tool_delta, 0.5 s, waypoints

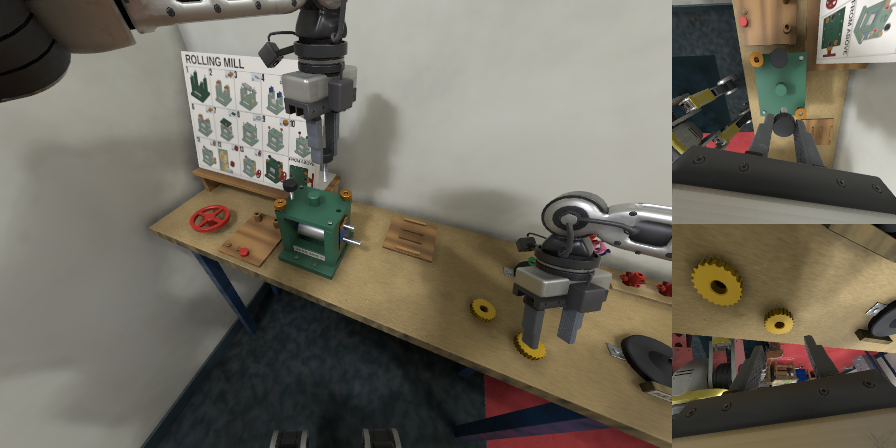R 355 395 138, 6 87 -50, 99 0 12, 55. L -20 183 371, 0 100 0, 62 0 78, 28. Base. Camera 1292, 0 70 72, 100 0 0

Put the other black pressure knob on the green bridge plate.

R500500500 L465506543501499425490 B500500500
